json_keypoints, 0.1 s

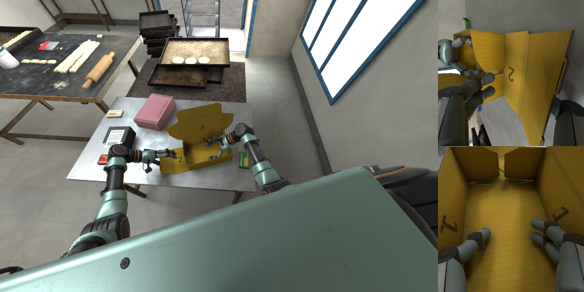R 502 -78 22, 15 70 -70, 99 -11 10, 60, tips 0 -39 145, 12 38 147, -12 38 146. L 503 131 40, 0 -79 -62, 0 62 -79, 49, tips 0 34 145, 12 -32 146, -12 -32 147. Base. Camera 112 -18 736, 49 -14 -86, -28 -96 0
{"right": {"points": [484.0, -161.7, 105.5, 462.3, -73.3, 17.7, 541.6, -81.9, 26.0], "thumb": [0.0, -39.5, 144.8], "index": [11.5, 37.6, 146.5], "middle": [-11.5, 38.2, 146.4]}, "left": {"points": [502.8, 225.6, 113.8, 502.9, 152.4, 12.6, 502.7, 109.7, 67.2], "thumb": [0.0, 34.2, 145.2], "index": [11.5, -32.2, 146.4], "middle": [-11.5, -32.2, 146.6]}, "base": [0.0, 0.0, 0.000]}

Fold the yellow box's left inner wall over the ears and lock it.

{"right": {"points": [481.0, -160.6, 91.4, 461.3, -73.9, 1.7, 539.3, -82.4, 11.2], "thumb": [0.0, -38.4, 145.5], "middle": [-11.5, 37.6, 146.5]}, "left": {"points": [505.0, 202.6, 113.0, 504.8, 129.1, 12.1, 504.8, 86.8, 66.5], "thumb": [0.0, 33.6, 145.2], "index": [11.5, -32.5, 146.4]}}
